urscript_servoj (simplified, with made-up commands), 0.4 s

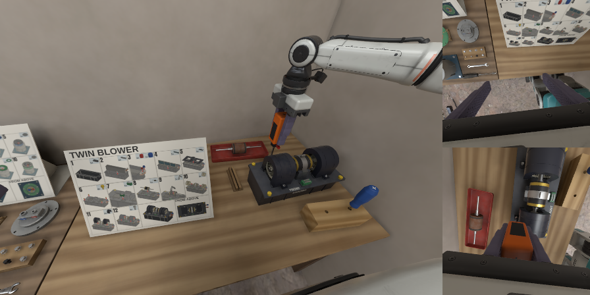R joints 115 51 -111 87 106 -89 126, 504 -319 240, 1 1 -100, -100 5 -1, 42. L joints 149 65 -113 112 -56 110 -132, 328 321 388, 0 0 -100, 0 -100 0, 128. Torso joints 407. Base. Camera 149 -20 563, 72 -19 -67, -25 -97 0
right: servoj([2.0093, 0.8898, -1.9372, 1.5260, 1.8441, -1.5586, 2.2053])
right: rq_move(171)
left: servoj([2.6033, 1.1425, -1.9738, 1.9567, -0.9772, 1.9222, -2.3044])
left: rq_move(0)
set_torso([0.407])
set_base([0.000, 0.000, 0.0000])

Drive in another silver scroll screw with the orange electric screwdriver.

right: servoj([1.9912, 0.9003, -1.9432, 1.5318, 1.8396, -1.5347, 2.2005])
right: rq_move(192)
left: servoj([2.6004, 1.1355, -1.9744, 1.9504, -0.9768, 1.9206, -2.3059])
